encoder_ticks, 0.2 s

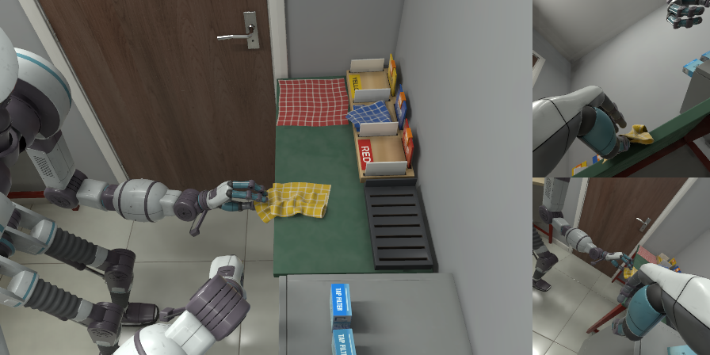R joints 78 59 -40 112 103 -83 -45, 613 -240 191, 1 0 -100, 0 100 0, 36, tips 21 30 153, 30 86 154, 6 86 155. L joints 11 6 -9 111 19 22 -18, 646 140 19, 98 -6 -21, -21 2 -98, 20, tips 21 -38 153, 29 -80 157, 6 -77 155. Torso joints 425. Base. Camera 781 -649 1125, -8 62 -78, 100 3 -8
2935,2717,1591,3319,3216,1099,1534,36,21,30,153,30,86,154,6,86,155,2178,2112,1948,3314,2266,2298,1839,20,21,-38,153,29,-80,157,6,-77,155,425,0,0,2048

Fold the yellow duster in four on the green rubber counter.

2935,2717,1591,3319,3216,1099,1534,36,21,30,153,30,86,154,6,86,155,2179,2113,1948,3311,2266,2300,1840,71,22,-10,154,30,-100,155,6,-104,154,425,0,0,2048
